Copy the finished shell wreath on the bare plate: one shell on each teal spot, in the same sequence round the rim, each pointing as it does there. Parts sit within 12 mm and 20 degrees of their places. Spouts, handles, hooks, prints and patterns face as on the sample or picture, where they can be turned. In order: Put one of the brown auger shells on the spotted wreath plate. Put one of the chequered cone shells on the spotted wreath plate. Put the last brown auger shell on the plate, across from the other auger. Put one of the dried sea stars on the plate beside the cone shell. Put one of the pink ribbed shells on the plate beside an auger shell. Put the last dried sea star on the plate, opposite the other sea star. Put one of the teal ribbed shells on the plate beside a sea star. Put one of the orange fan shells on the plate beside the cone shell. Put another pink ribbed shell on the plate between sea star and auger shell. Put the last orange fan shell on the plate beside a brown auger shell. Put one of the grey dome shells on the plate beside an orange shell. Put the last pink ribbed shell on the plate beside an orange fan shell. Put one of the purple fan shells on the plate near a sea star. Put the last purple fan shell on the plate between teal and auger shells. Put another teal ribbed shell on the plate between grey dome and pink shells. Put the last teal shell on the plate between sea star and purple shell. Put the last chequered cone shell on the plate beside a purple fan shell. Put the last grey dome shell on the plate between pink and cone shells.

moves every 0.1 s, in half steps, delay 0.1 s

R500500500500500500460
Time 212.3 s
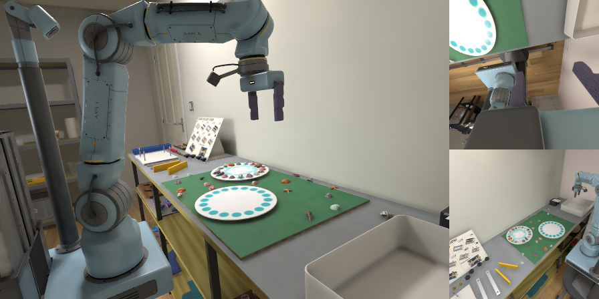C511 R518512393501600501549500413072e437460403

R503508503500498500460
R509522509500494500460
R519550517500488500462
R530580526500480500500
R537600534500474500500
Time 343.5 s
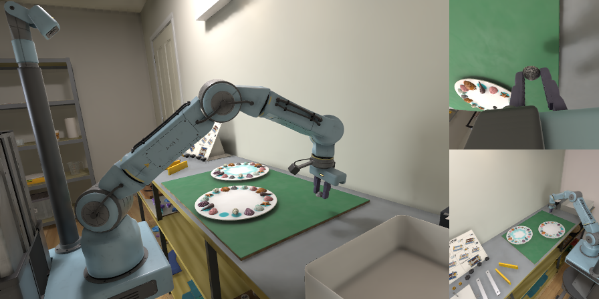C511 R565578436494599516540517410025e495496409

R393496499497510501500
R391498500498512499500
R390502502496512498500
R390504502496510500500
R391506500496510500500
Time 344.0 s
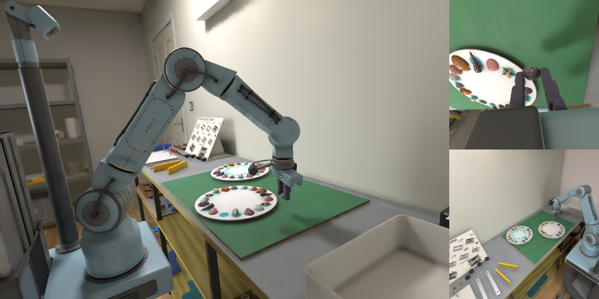C511 R536577437497599514531514406025e476478409

R391508500497512501500
R392508502497512501500
R393510501496510500500
R399516501496510500500
R414524501497510501500
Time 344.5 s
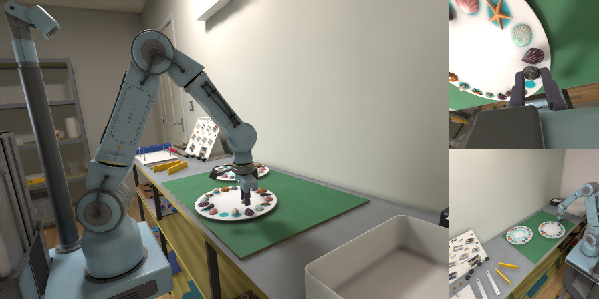C511 R507579437499599511521511403025e458467411

R436530500497506501500
R461530500
R482526501500502500500
R494518499
R498510499
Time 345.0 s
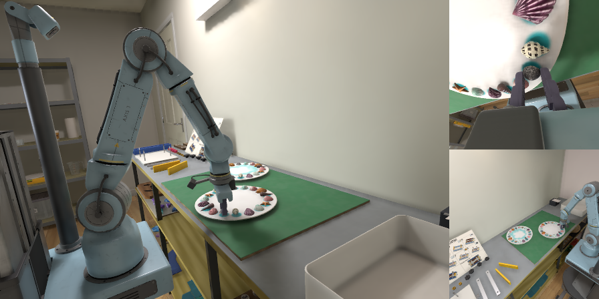C511 R492586437499600509515509402025e454466413

R500504500
hold
hold
R500500500500500500510
R500500500500500500507
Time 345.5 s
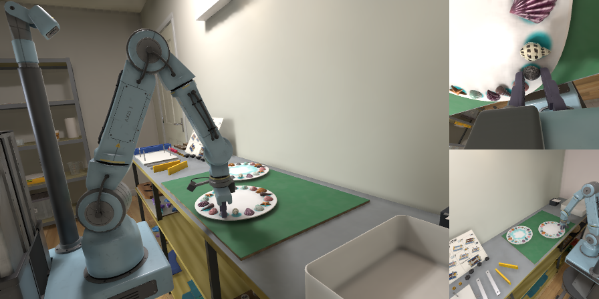C511 R491588437499600509515509402025e455466414

hold
hold
hold
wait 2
R501484503
R501466503500496500500
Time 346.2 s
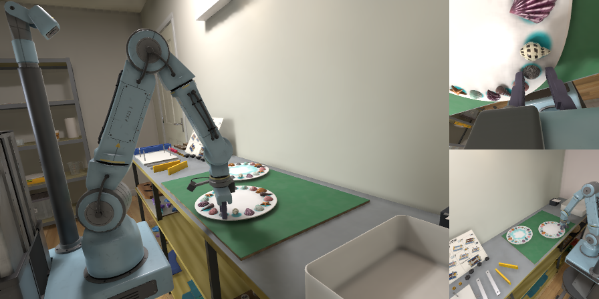C511 R491588436499600509515509402032e455466414

R500456509498488499500
R503452517496478500500
R503448528492464499500
R504444535491454496500
R504440535493456497500
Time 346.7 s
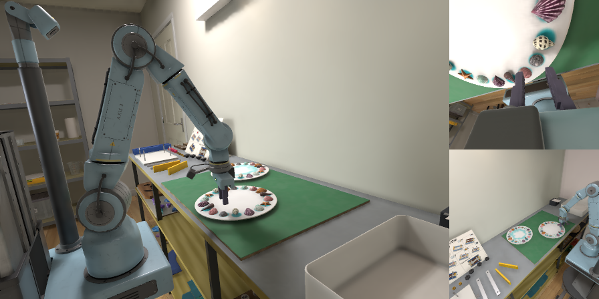C511 R492576440499600506531506405032e446463413

R504442526495466498500
R502460514496480498500
R499482506498490499500
R501496503
hold
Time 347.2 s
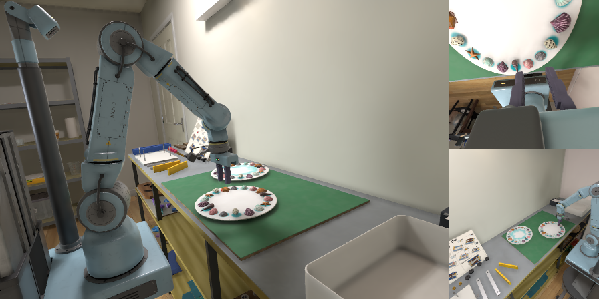C511 R492564446500600500555500417032e439461413

hold
hold
hold
hold
hold
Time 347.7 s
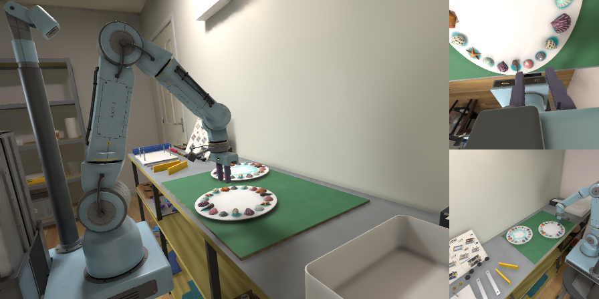C511 R493564446500600501556500417032e439461413

hold
hold
hold
hold
hold
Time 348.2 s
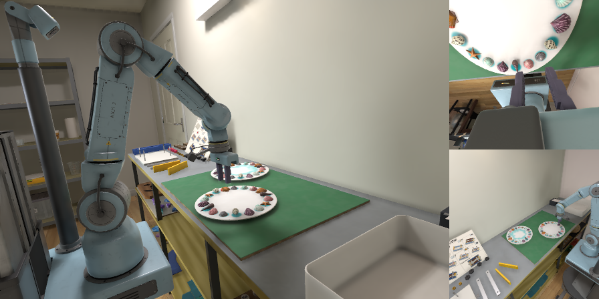C511 R493564446500600501556500417032e439461413

done
